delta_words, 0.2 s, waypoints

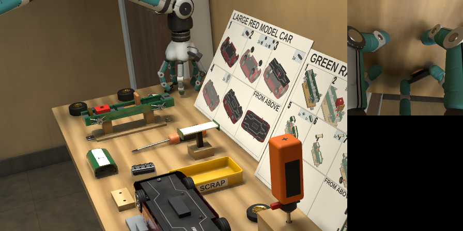R -37 606 1728, -6 100 2, -91 -6 41, 79, tips 0 -47 147, 45 -15 147, 28 39 146, -28 38 146, -45 -14 147. Base. Camera 628, -4 38 92, 99 11 0

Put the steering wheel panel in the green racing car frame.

R left 2 up 1 away 1 tipaway 0 close 6t500505500i496501500m498497500r502497500l504501500 B500500500
